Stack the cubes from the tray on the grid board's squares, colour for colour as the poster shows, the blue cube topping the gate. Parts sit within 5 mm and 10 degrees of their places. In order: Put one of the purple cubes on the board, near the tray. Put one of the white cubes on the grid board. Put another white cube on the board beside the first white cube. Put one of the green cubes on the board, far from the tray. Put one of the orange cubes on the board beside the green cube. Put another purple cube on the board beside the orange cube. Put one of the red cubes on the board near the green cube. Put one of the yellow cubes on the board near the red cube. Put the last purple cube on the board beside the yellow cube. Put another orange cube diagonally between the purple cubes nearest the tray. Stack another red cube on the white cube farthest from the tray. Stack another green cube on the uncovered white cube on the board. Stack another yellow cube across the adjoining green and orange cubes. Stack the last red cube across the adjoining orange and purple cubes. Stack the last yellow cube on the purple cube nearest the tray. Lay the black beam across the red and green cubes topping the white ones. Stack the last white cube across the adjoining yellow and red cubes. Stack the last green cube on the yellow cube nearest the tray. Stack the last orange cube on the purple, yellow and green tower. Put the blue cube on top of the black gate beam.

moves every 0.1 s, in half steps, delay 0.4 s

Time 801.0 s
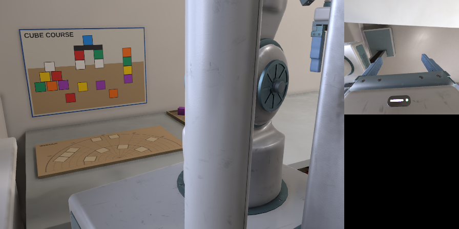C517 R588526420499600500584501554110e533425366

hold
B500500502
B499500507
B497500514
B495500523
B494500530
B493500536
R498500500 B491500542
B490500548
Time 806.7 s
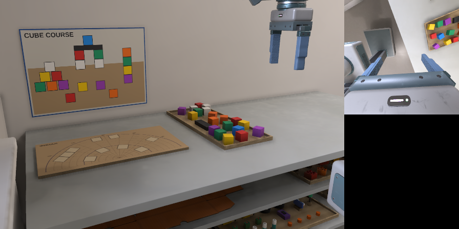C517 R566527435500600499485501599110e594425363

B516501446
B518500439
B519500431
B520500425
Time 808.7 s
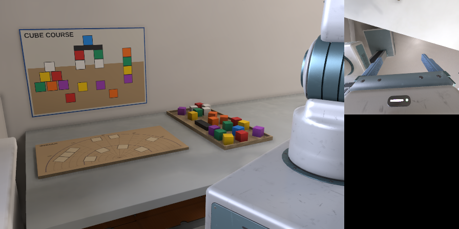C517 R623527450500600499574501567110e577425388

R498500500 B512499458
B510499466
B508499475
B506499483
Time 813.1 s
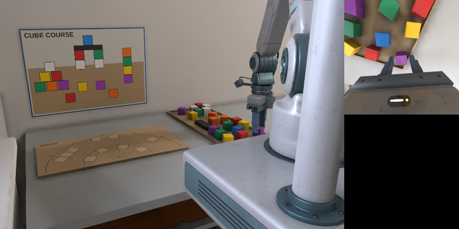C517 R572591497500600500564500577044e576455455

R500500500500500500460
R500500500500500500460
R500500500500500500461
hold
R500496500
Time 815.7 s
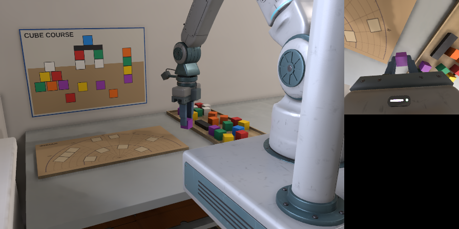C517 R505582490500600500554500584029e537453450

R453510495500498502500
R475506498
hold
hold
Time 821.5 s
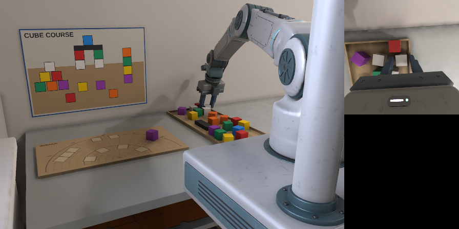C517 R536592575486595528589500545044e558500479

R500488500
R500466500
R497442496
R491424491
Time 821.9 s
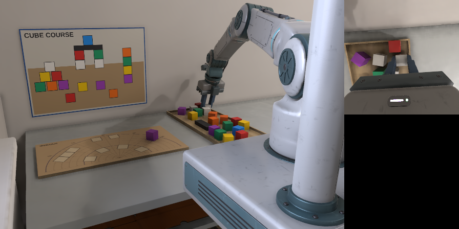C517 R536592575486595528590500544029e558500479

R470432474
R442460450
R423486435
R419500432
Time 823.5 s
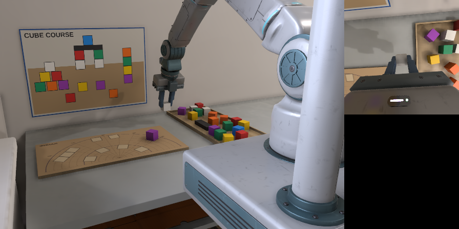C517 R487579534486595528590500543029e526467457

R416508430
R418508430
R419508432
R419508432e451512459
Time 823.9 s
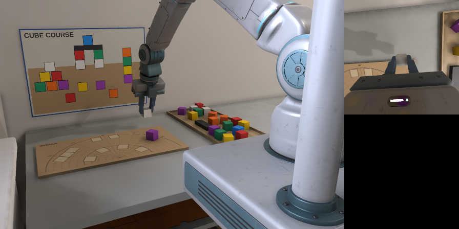C517 R469581519487595528590500543029e513466447

R419510432
R424508437
R437510445500502500500
R453510459
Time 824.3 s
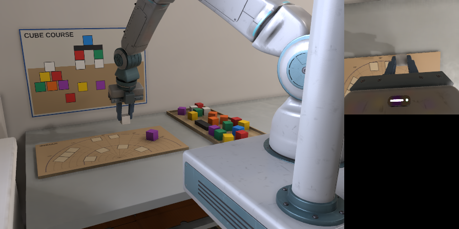C517 R452583505487595528590500543029e502468438

R472506476
R489502492
hold
hold
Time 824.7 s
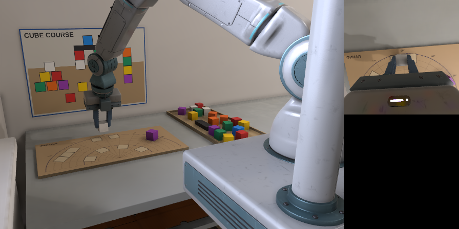C517 R436585492488595528591499542029e493472430

R500516500
R500530500
R498528502
R498514500
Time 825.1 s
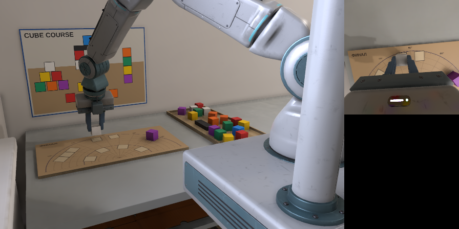C517 R434586490487595528591500542029e492472429

R500506500
hold
hold
R502502500498500500512
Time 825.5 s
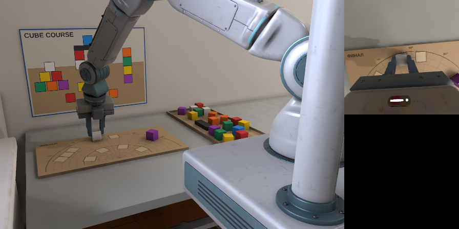C517 R434591490488595528591499542029e491476430

hold
hold
hold
R500488500
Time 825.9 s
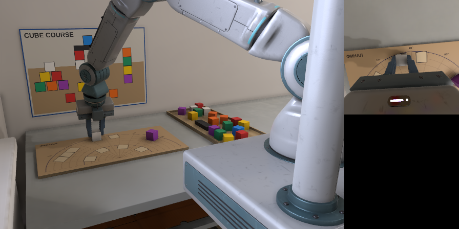C517 R434591490487595528591500542040e491476430

R500468500
R507448505
R519434515
R538442535498504500500
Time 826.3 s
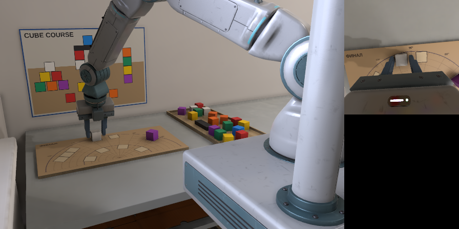C517 R434590490487595528591500542041e491475430

R559466554498506498500
R573490568496506499500
R578502571496504499500
R580504571498506498500
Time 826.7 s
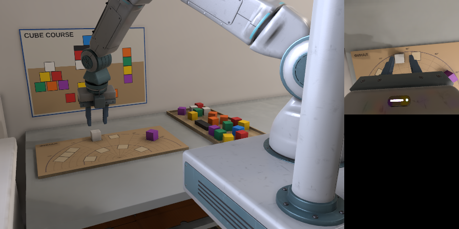C517 R438578494487595528591500541041e497467431

R577504569498506498500
R577504569496506499500
R578504571
R578504571498506498500
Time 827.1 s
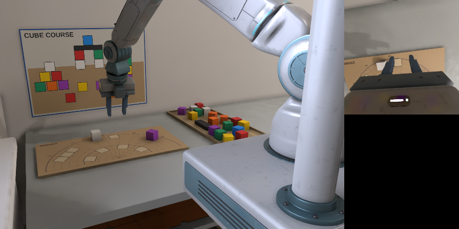C517 R454577508490596526593500537041e506466440

R577504569496506499500
R576504571496506499500
R578504571498506498500
R577504569498506498500
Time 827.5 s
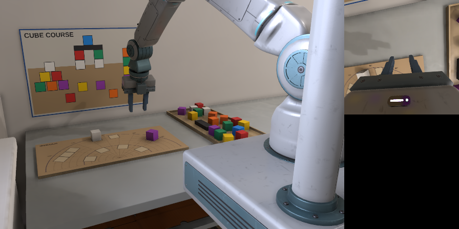C517 R471578523491597524594500533041e515468450

R577504569498506500500
R577506569496506501500
R577504569498504498500
R577504569498504498500
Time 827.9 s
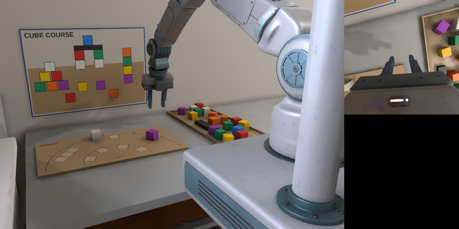C517 R487579538493597522596500529041e524473459

R577504569498506498500
R575506569498506498500
R571508564498506498500
R559514554498504500500
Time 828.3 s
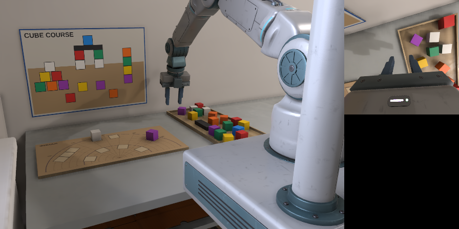C517 R504580553495598519597500526041e534481468

R540518538498504500500
R521516521
R509508509
hold
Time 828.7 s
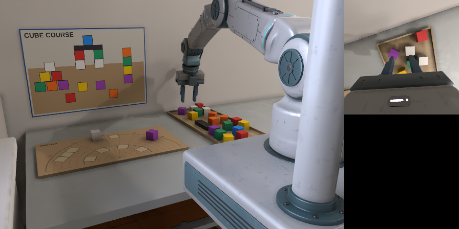C517 R519582566496598517598500522041e541495475

hold
hold
hold
R500516500
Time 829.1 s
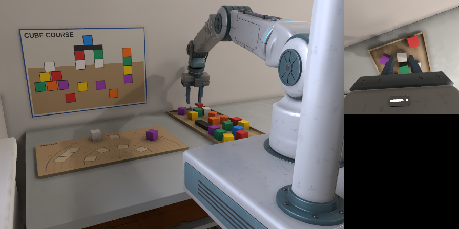C517 R522584569496598517598500521041e543500477

R500532500
R500538500
R500530502
R500524500
R500516500
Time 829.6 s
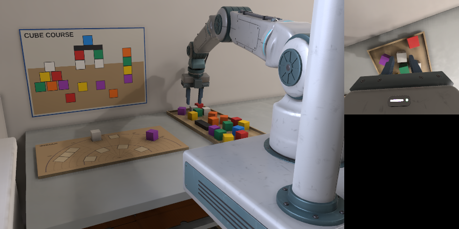C517 R522588569496599517598500521041e543502477

R500508498
R500502500
hold
hold
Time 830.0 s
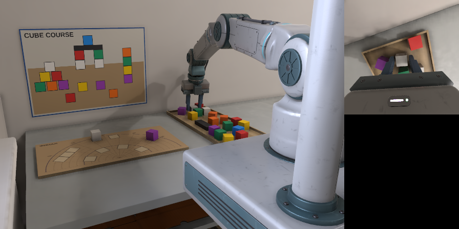C517 R522593569496598517598500521041e542506478

R500500500500500500460
hold
hold
hold
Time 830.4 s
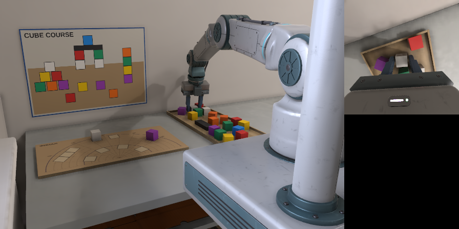C517 R522593569496598517598500521041e542506478

R500496500
R500480500
R500458498
R495434495
R486424486500498500500
R464444463500496498500
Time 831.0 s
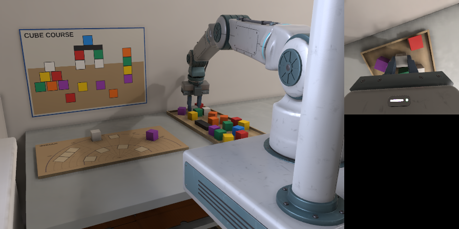C517 R522593569496598517598500521029e542505478

R440472440500494498500
R428494428500494500500
R428504426498494500500
R428510428498494500500
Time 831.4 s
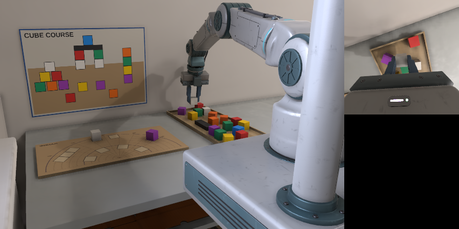C517 R520579567496598517598500522029e541492474

R426512428500494500500
R426510426500494500500
R428510426500492500500
R428510428498492500500
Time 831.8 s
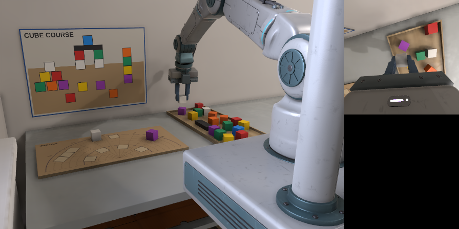C517 R505578552496598517597500526029e533480467

R428510428498494500500
R426510428500494500500
R426510428500494500500
R428512428500494500500
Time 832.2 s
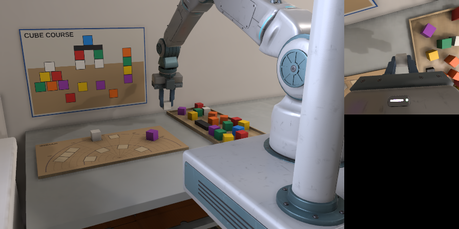C517 R489581536495598517595500531029e524474460

R428512428500494500500
R426510426500494500500
R426510426498494500500
R431510432498494502500
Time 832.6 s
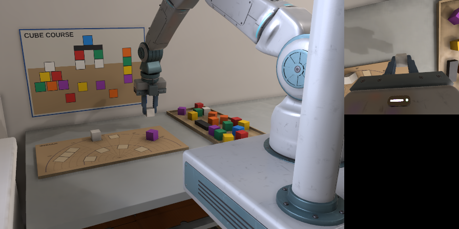C517 R473583521494598516594500535029e514471452

R438510439500494502500
R452510451500496500500
R466510465500496500500
R483508482
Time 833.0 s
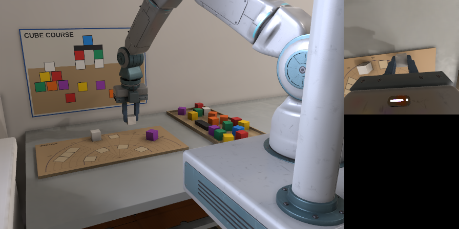C517 R457585506494599516592500539029e505471444

hold
hold
hold
hold
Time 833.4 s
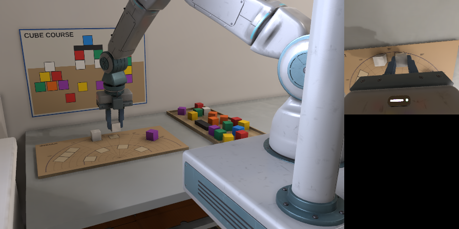C517 R448587496493598516591500542029e500472440

R500514500
R500526500
R500526500
R500514502
hold
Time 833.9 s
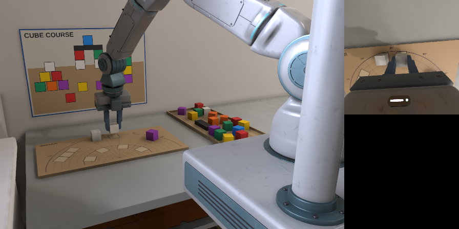C517 R448588496492598516591500542029e500473440

hold
R500504500500500500515
hold
hold
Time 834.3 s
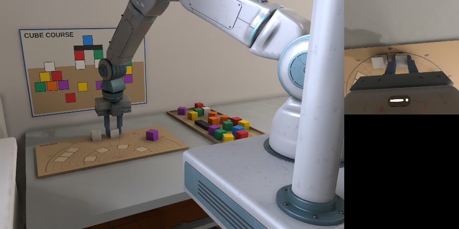C517 R448592496492598516591500542029e499475441

hold
R500486500
R500464500
R506442501500502500500
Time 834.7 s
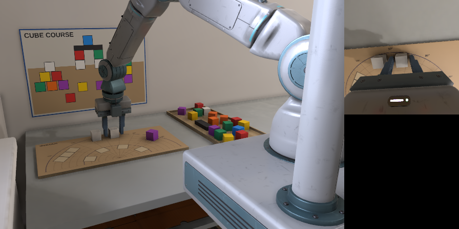C517 R448593496493598516591500542044e499475441

R519424503
R546432507498504498500
R579460512495506497500
R602490519493506497500
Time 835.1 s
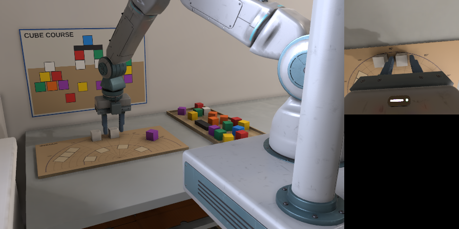C517 R448588496492598516591500542044e501471440

R611504521494506499500
R612508519494508499500
R612508517495508497500
R610508517495508497500
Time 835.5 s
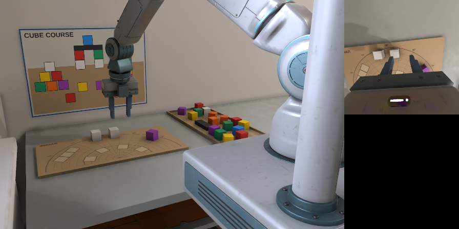C517 R460576498494599514592500539044e511461440

R610510517494506499500
R612510519494506499500
R612510519495508497500
R610508519495508497500
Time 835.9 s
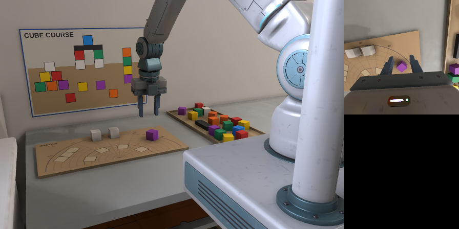C517 R484578502496599511594500534044e522456445

R610508519493508497500
R612508519493508497500
R610510517496506499500e566502522
R606510518496506499500
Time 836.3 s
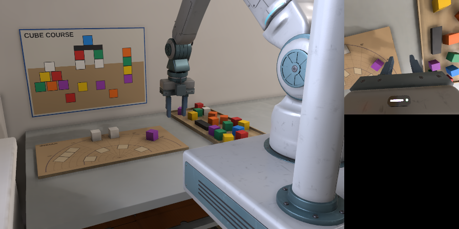C517 R507580506498600507596500529044e535454450

R604510516496506499500
R587510515496506499500
R564510510496506499500
R539508506
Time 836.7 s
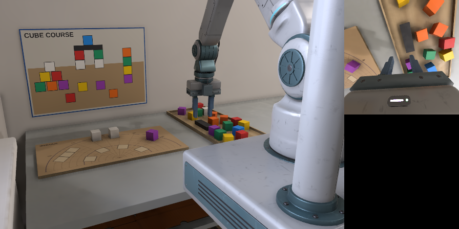C517 R531582509499600503597500524044e548454454

hold
hold
hold
hold
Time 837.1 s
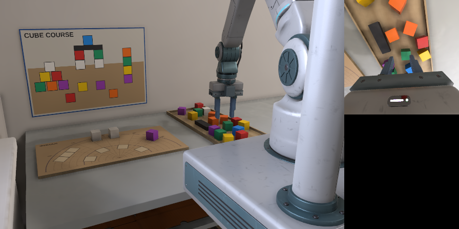C517 R548584512499600500598501520044e556456457

R500516500
R502532500500502498500
R502538500
R500532500500502500500
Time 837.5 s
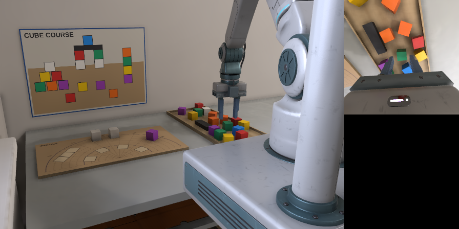C517 R549584512500600500598500520044e556456457

R500524500
R500516500
hold
hold
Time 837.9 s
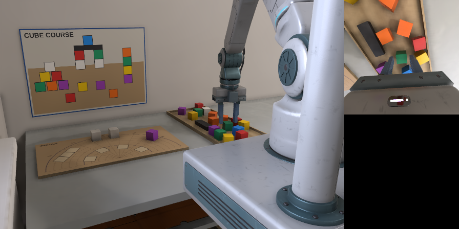C517 R549590512501600500598500519044e555461461

R500500500
hold
R500500500500500500460
R500500500500500500460
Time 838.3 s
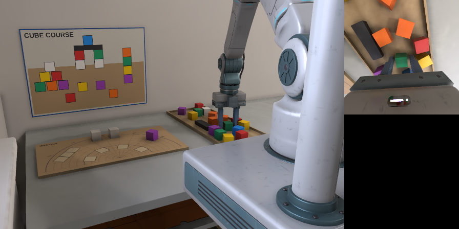C517 R549593512500600500598500519044e555462462

R500500500500500500471
hold
R500496500
R500478500
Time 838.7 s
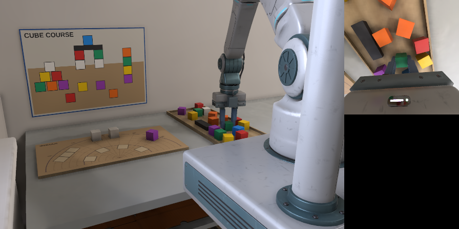C517 R549593512500600500598500519029e555462462

R498456498
R482438491500502500500
R463434481500504500500
R437452469500504500500
R415476458500506500500
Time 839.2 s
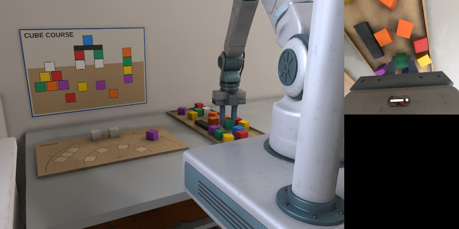C517 R549589512500600500598500519029e555459459

R402494454500508500500
R400500453498508500500
R402502452498508500500
R402500452500508500500
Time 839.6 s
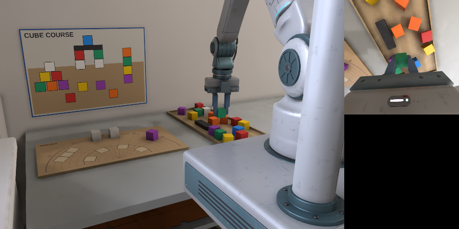C517 R536578506500600500599500515029e548451451

R400500453500506502500
R400500453500506502500
R402502452500508500500
R402500452500508500500
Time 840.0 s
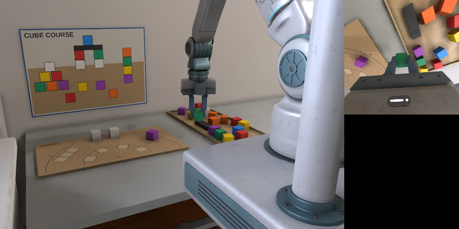C517 R515578496501600500600499509029e535450445

R402500452500508502500
R402500452500506502500
R402500452500506500500
R402500452498508500500
